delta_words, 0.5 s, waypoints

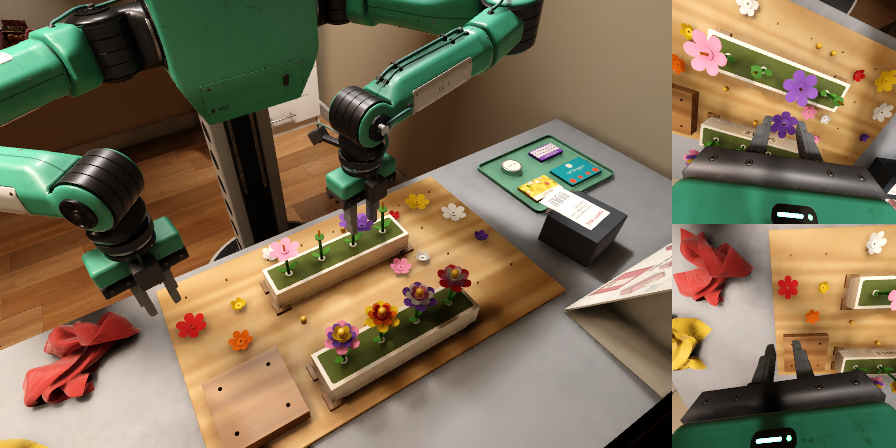R -275 506 369, 0 100 0, 79 0 61, 25. L 21 536 550, 0 100 0, 78 0 63, 36. Base. Camera 709, -3 70 71, 100 5 0

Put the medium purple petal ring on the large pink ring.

R right 0 L left 113 up 12 near 14 cw 8 close 2 B500500500
